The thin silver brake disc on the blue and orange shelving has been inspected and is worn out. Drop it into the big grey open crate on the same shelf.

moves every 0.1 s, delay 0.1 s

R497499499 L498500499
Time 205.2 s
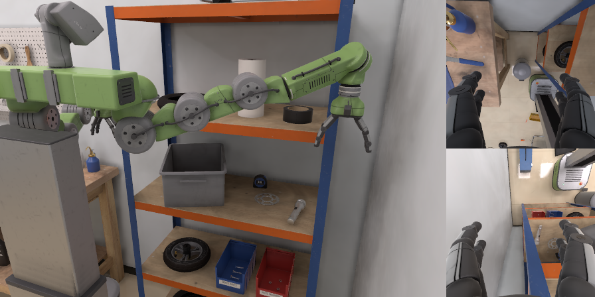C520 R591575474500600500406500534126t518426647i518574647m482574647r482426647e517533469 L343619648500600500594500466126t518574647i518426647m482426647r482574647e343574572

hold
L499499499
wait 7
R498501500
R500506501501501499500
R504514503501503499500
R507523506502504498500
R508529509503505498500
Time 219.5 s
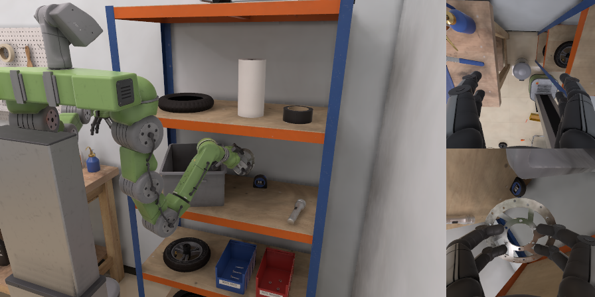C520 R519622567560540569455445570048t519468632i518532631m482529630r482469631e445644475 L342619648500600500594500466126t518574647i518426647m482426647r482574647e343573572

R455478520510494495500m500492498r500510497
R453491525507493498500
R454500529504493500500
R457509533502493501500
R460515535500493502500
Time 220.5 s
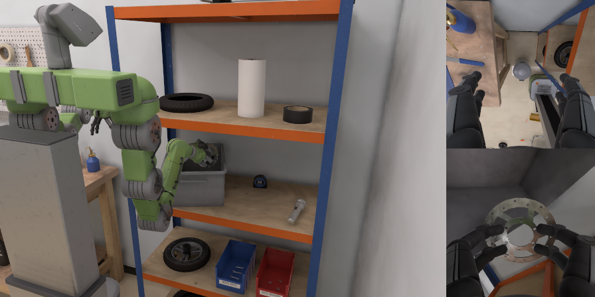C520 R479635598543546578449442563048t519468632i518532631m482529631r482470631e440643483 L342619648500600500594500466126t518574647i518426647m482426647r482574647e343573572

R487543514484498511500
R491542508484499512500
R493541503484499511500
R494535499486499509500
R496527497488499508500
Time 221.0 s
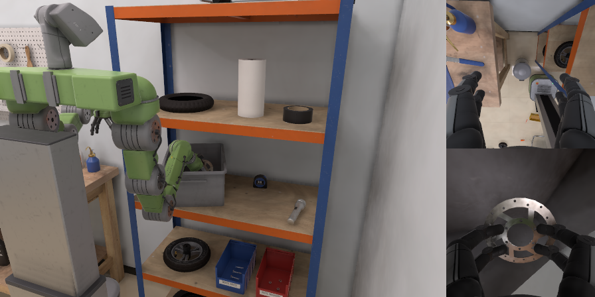C520 R474656603532571563457452576048t519468632i518532631m482529631r482470631e441641491 L342620648500600500594500466126t518574647i518426647m482426647r482574647e343573572

R497519496491500506500
R498514496494500504500
R499507497
R500502498
hold
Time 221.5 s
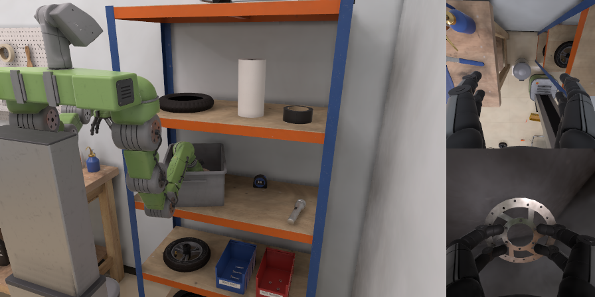C520 R472664601526580555460457581048t519468632i518532631m482529631r482470631e443640495 L342620648500600500594500466126t518574647i518426647m482426647r482574647e343573572

hold
Rt500503499i500495499m500496499r500505499
Rt500500501i500499500m500499500r500501500
Rt500499501i500501501m500501500r500499500
Rt500498502i500502503m500502500r500498500
Rt500497503i500503504m500503500r500497502
Rt500497504i500503505m500504502r500496503
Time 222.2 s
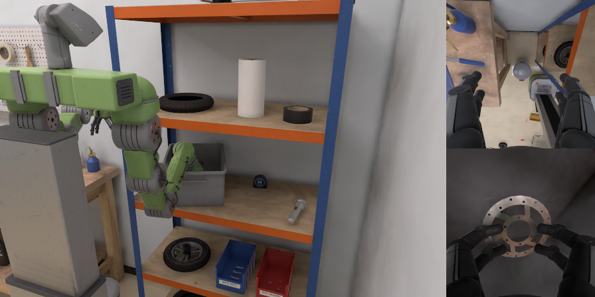C520 R472664601526580555460457581052t519466635i518533633m482530631r482469631e443640495 L342620648500600500594500466126t518574647i518426647m482426647r482574647e343573572

Rt500491509i500508511m500510512r500490512
Rt500489510i500512511m500514515r500488514
Rt500489507i500512508m500513511r500487511
Rt499495502m500509505
Rt499501499r500496501
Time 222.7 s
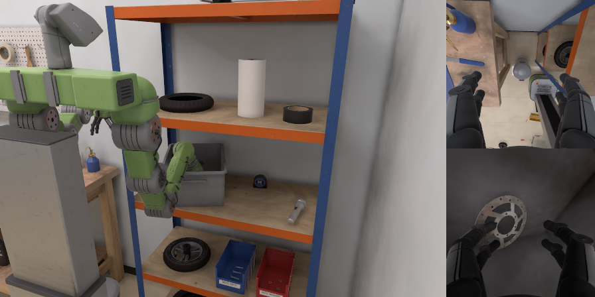C520 R472664601526580555460457581081t519451647i518548646m482547646r482452646e443640495 L342620648500600500594500466126t518574647i518426647m482426647r482574647e343573572

Ri500501500
Rt501500500
Rt500498501
Rt500498501
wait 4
R501500499
hold
hold
hold
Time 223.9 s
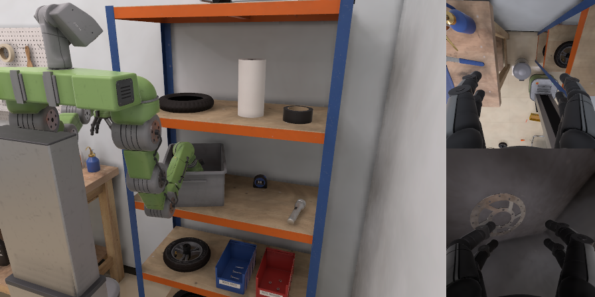C520 R473665601526580555460457581083t518450646i518550647m482550647r482450647e443640495 L342619648500600500594500466126t518574647i518426647m482426647r482574647e343573572

R500490499502500497500
R500480498505501493500
R499469497509501489500
R499462495511501486500
R498458492512502484500
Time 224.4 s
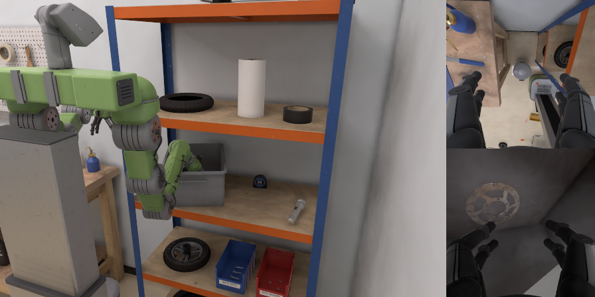C520 R473655601535571561455455578083t518450646i518550647m482550647r482450647e441640493 L342620648500600500594500466126t518574647i518426647m482426647r482574647e343573572

R499458489512502484500
R500458486511502484500
R503456482511503485500
R506455477510504486500
R510455473509505487500
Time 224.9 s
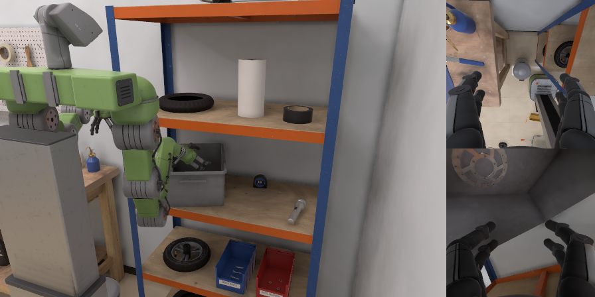C520 R474630594555543571445455570083t518450646i518550647m482550647r482450647e437643483 L342620648500600500594500466126t518574647i518426647m482426647r482574647e343573572

R515463465506506489500
R520474457503508492500
R523486451500510495500
R524495449499510496500
R523502448497510497500
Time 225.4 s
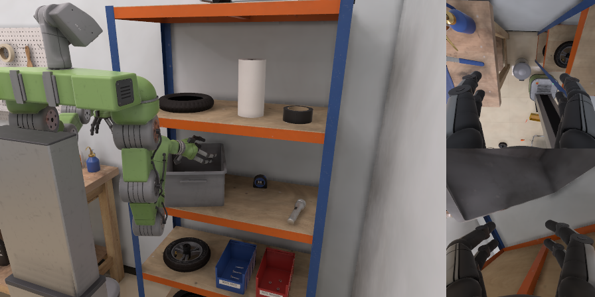C520 R482617574568532566448458574083t518450646i518550647m482550647r482450647e437644473 L342619648500600500594500466126t518574647i518426647m482426647r482574647e343573572

R522506449496510497500
R518506456497509498500
R514506465498508499500
R508504480
R503502492499502500500
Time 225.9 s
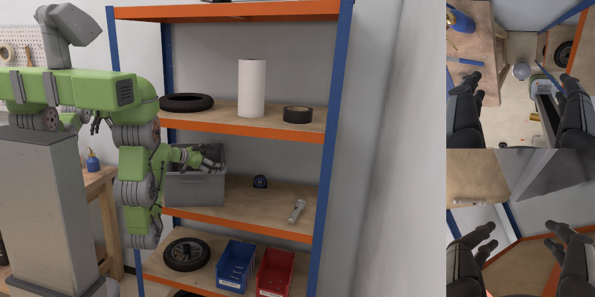C520 R491620552578532554458463583083t518450646i518550647m482550647r482450647e436644456 L342619648500600500594500466126t518574647i518426647m482426647r482574647e343573572

hold
hold
hold
hold
hold
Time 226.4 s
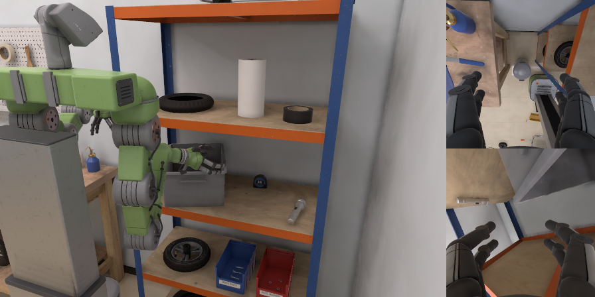C520 R492620552578532553458464583083t518450646i518550647m482550647r482450647e436644456 L342620648500600500594500466126t518574647i518426647m482426647r482574647e343573572

hold
hold
hold
hold
hold
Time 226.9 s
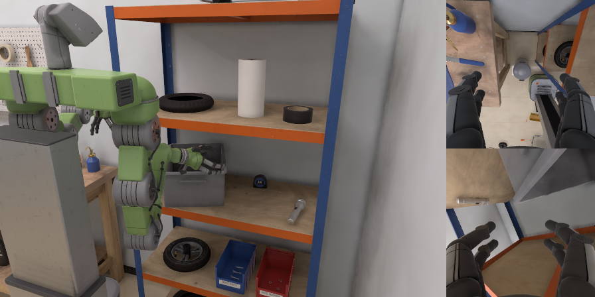C520 R492620552578532553458464583083t518450646i518550647m482550647r482450647e436644456 L342620648500600500594500466126t518574647i518426647m482426647r482574647e343573572

done
